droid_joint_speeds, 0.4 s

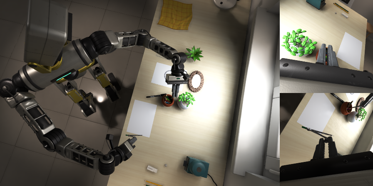R joints 77 -5 -52 51 -98 87 -138, 528 123 943, -9 58 -81, -10 80 59, 12. L joints -10 49 36 101 -91 73 -35, 434 448 882, 71 -43 -56, -45 -89 12, 6. Torso joints 325. Camera 481 195 1803, -17 9 -98, 50 86 0

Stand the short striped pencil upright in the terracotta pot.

[0.00, 0.00, 0.00, 0.00, 0.00, 0.00, 0.00, 1.00, -0.01, -0.16, -0.09, -0.06, -0.09, -0.08, -0.16, 0.94, 0.000]
